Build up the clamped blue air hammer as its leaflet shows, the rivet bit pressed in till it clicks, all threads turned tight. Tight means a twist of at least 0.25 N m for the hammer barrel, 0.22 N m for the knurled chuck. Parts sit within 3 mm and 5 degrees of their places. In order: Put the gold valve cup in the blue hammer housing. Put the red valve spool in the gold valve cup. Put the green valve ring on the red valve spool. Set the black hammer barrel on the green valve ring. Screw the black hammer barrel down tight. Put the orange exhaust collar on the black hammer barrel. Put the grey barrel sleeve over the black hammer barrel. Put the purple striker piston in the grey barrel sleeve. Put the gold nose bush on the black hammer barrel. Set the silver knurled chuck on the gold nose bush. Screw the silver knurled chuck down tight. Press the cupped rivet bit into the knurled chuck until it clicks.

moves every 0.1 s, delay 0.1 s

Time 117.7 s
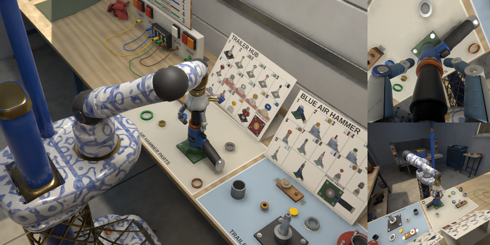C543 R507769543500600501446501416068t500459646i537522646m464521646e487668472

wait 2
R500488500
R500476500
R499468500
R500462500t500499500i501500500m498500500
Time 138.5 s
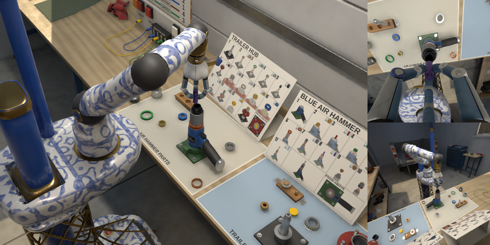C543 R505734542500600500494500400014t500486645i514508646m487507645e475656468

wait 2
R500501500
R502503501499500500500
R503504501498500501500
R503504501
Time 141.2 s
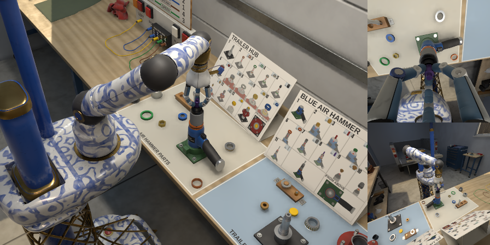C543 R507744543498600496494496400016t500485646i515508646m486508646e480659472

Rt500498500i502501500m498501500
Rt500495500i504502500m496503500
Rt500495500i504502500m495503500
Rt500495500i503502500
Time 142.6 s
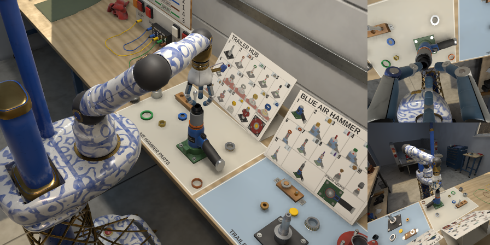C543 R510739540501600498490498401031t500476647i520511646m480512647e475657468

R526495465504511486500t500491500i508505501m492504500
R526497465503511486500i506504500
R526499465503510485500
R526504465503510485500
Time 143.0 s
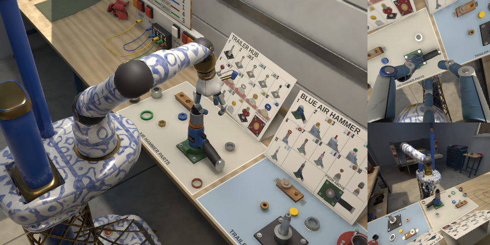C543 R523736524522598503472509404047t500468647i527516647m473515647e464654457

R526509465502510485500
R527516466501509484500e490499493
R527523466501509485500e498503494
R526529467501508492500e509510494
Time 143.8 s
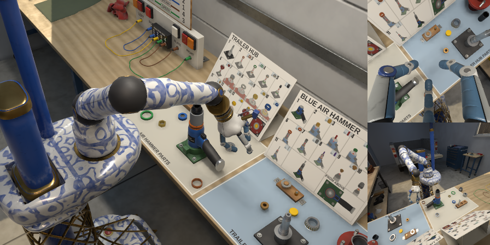C543 R548754495545589497452522415049t500467647i528516647m472516647e464662449

R523542474501505516500e534543496
R523543474502505516500e533546500
R522542474502505516500e532548505
R520541475502505515500
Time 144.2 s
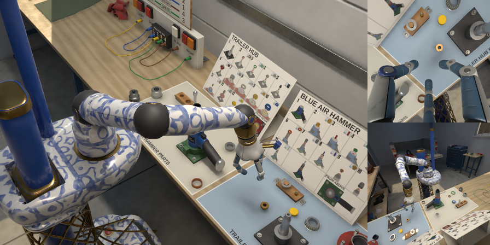C543 R556770484524597497442512419049t500467647i528516647m472516647e478681446

R519538477502504513500
R515531482501503509500
R510522488501502505500
R505511494
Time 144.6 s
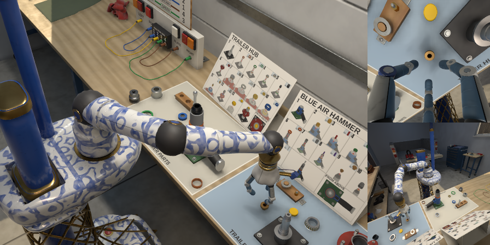C543 R566788473501600500435501424049t500467647i528516647m472516647e490700452

hold
R500500501
hold
hold
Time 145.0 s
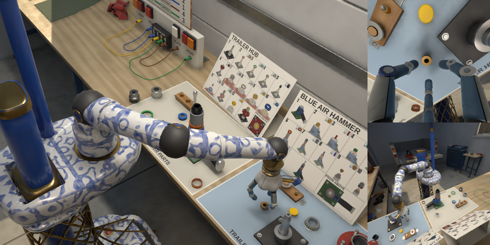C543 R567791471500600501434501424049t500467647i528516647m472516647e491703453

hold
hold
R503511502499500500500
R505521504
R504524504
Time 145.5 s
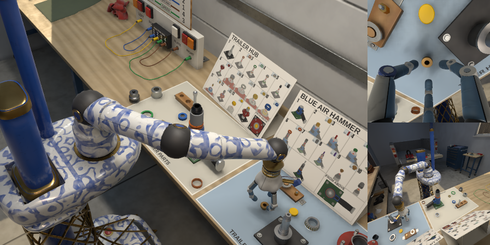C543 R568794472500600500435500424049t500467647i528516647m472516647e492704454

R502521501
R500512500
R500504500
R500500500
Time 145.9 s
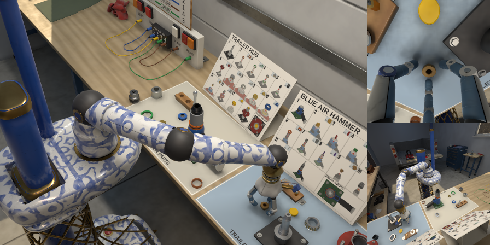C543 R569801473500600500435500424049t500467647i528516647m472516647e494710456

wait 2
Rt500504500i497498500m503499500
Rt500509500i493495500m508496500
Rt500513500i489494500m511494500
Rt500513500i489494500m511494500
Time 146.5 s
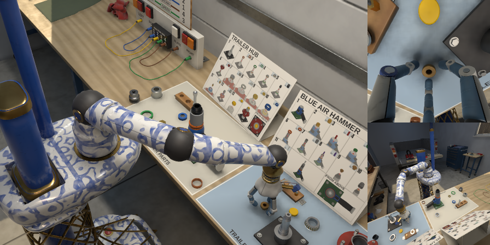C543 R569801473500600500435500424043t500471647i526515647m474515647e494710456

Rt500503499i497498499m503498499
Rt500505498i494496497m506496497
Rt500507496i490494495m510494495
Rt500509496i489494495m511494495
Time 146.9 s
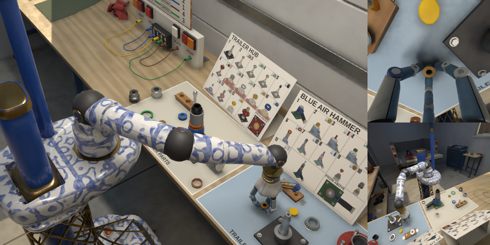C543 R569801473500600500435500424027t500479647i519511647m481511647e494710456

Rm510495495
hold
Rm509494496
hold
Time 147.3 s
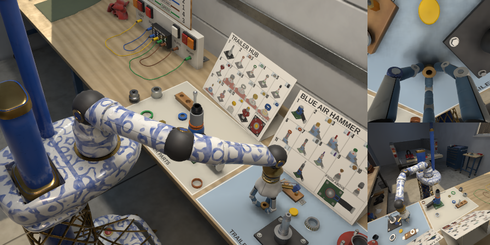C543 R569801473500600500435500424025t500480646i518510646m483510646e494710456

hold
R499488501
R498476503
R492468509500499500500
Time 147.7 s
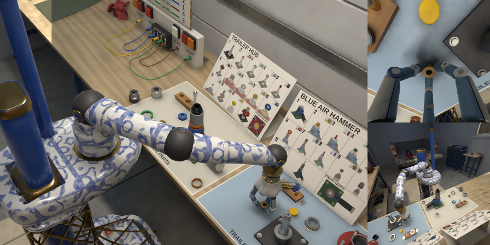C543 R569799473500600500435500424025t500480646i518511646m482510646e494709456

R486463516500497500500
R482461521500496501500
R480460524500496501500
R479459526500496501500
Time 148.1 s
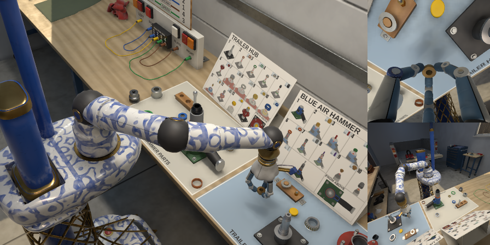C543 R563784479501600499437500422025t500481646i518511646m482510646e490696453

R478459526501495501500e487472498
R479460525501495501500e487475499
R479460525501495501500e488474502
R477461527500494501500e488474504
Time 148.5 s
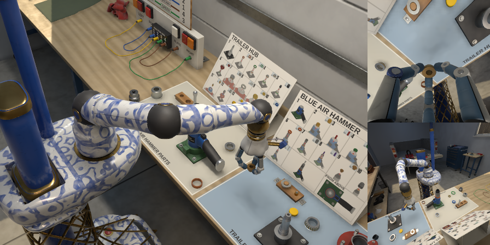C543 R553766490501600499443500418025t500481646i518511646m482510646e484682452

R476463529500494501500
R474467530501493501500
R473470532501492501500
R471473534500492501500
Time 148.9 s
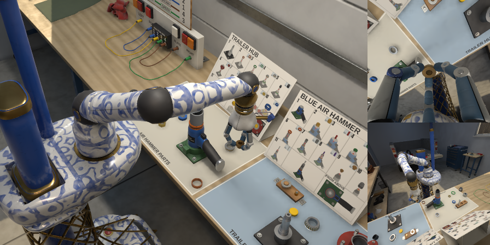C543 R544752500501600499450500414025t500481646i518511646m482510646e478671454

R470477536500491501500
R469482538501489501500
R468486539501488501500e498490509
R467490539500488501500e501493510
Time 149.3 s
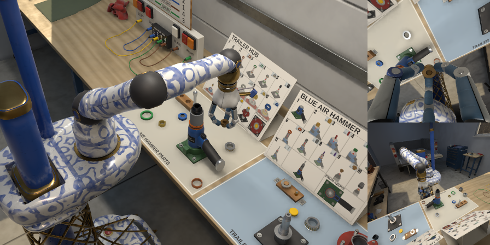C543 R529741517501600499464500407025t500481646i518511646m482510646e474662459

R467494539500487501500
R467497538501487501500
R470498535501488501500
R476499528501490501500
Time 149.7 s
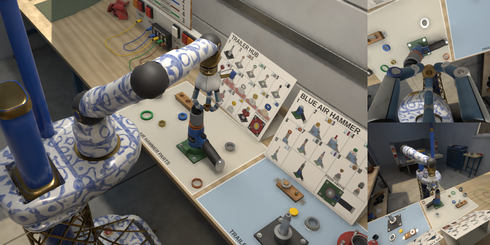C543 R514738533501600499482499402025t500481646i518511646m482510646e475659464

R483500520501492500500
R491500510
R498499503500499501500
hold
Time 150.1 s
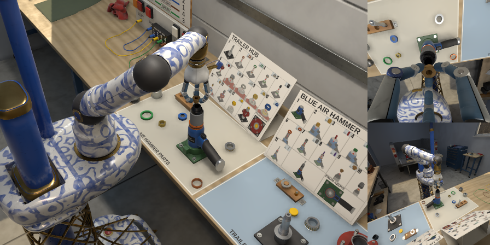C543 R506738542501600500494500400025t500481646i518511646m482510646e476657468

R500500500
hold
hold
hold
R501501500
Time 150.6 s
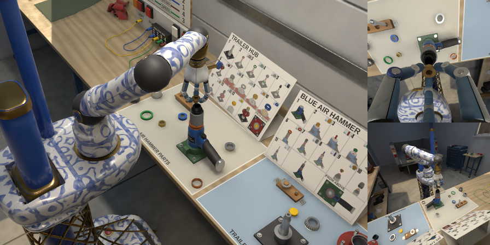C543 R506738542500600499494499400025t500481646i518511646m482510646e476658469

R501503501
R501504501
R501505501
R501505501501500499500
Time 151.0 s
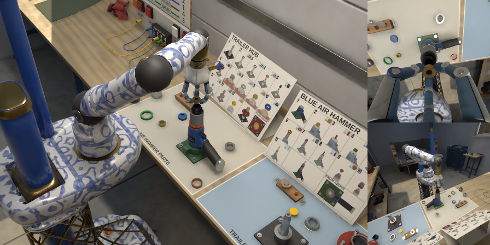C543 R507739543500600499494499400025t500481646i518511646m482510646e477658469

R501505501
R501505500
R500505500
R500505500
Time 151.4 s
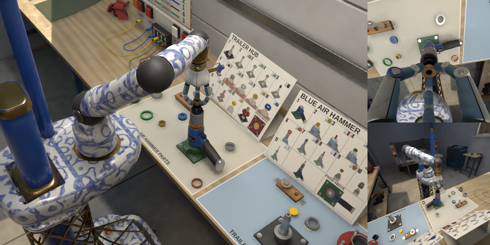C543 R507742543500600500494500400025t500481646i518511646m482510646e478659469

R500505500
R500505500
R500505500
R500505500
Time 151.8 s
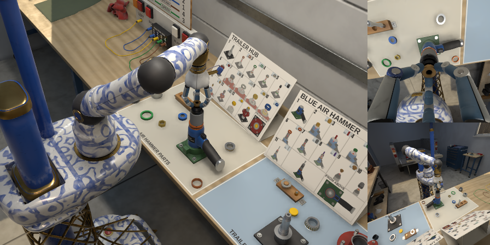C543 R507744543501600500494500400025t500481646i518511646m482510646e479660469

hold
hold
Rt500506497i490494495
Rt500503499i495497498m504497498
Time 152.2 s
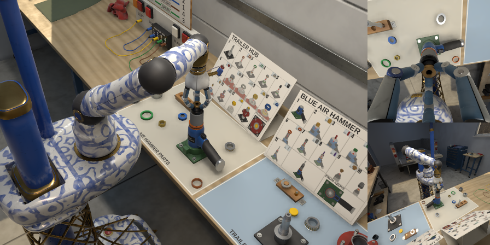C543 R507745543501600500494500400025t500481646i518511646m482510646e479660469

Rt500499500i500500501m500500501
Ri501501500m499501500
Rt500499500i501501500m499501500
Rt500498500i502501499m498501499
